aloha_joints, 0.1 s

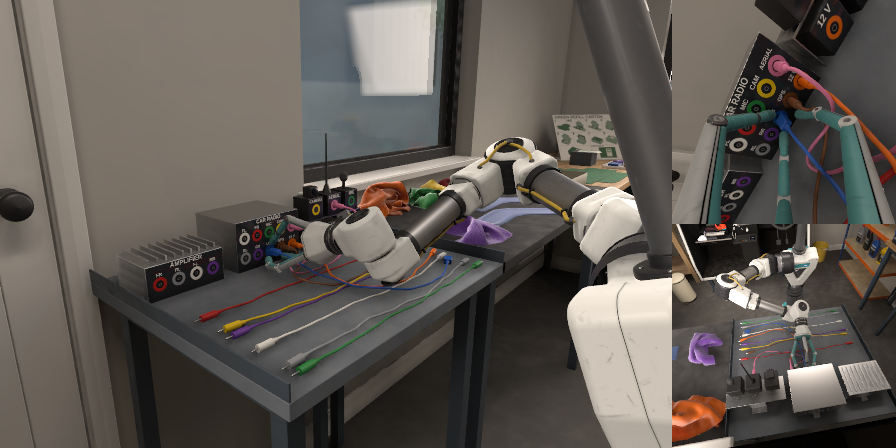R joints 131 39 -123 122 17 -75 -68, 832 -115 32, 94 -7 -34, -34 2 -94, 33, tips 0 -21 200, 21 14 200, -19 11 199. Torso joints 100. Base. Camera 88 522 357, 64 -72 -26, -75 -66 0
[2.288, 0.679, -2.151, 2.128, 0.305, -1.314, -1.193, 0.19, 0.000, -0.021, 0.200, 0.021, 0.014, 0.200, -0.019, 0.011, 0.199, 0.100, 0.000, 0.000, 0.000]

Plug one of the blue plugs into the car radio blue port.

[2.338, 0.729, -2.130, 2.176, 0.330, -1.253, -1.255, 0.21, 0.000, -0.031, 0.202, 0.019, 0.009, 0.199, -0.019, 0.011, 0.199, 0.100, 0.000, 0.000, 0.000]
